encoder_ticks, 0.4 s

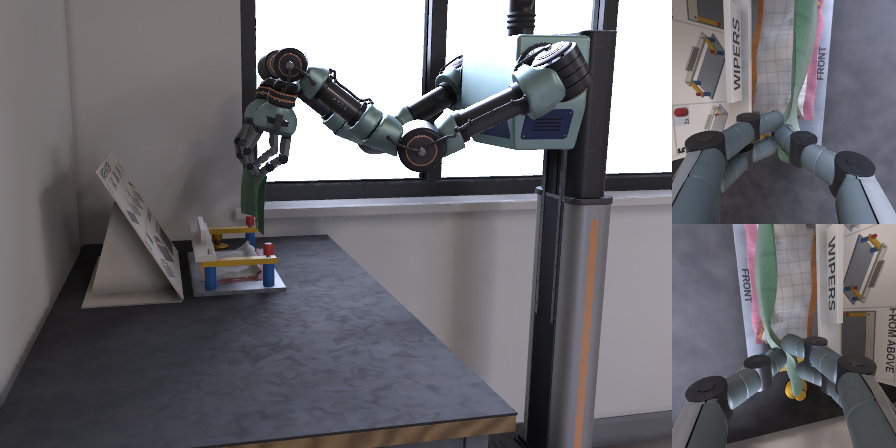R joints 55 -13 71 0 -112 8, 672 -90 244, 24 19 -95, 97 2 25, 1, tips 0 -6 145, 12 6 147, -12 18 144. L joints 55 -15 72 -2 -112 10, 670 81 245, 24 -17 -95, -97 -2 -25, 0, tips 0 1 143, 12 -8 146, -12 -13 145. Torso joints 706. Base. Camera 821 1580 426, -20 -96 -19, -98 20 1
2679,1895,2860,2054,778,2138,1,0,-6,145,12,6,147,-12,18,144,2676,1878,2863,2030,779,2163,0,0,1,143,12,-8,146,-12,-13,145,706,0,0,2048

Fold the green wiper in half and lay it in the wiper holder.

2679,1895,2860,2054,778,2138,0,0,3,140,12,-5,143,-12,18,145,2676,1878,2863,2030,779,2163,0,0,-5,140,12,1,142,-12,-11,144,706,0,0,2048
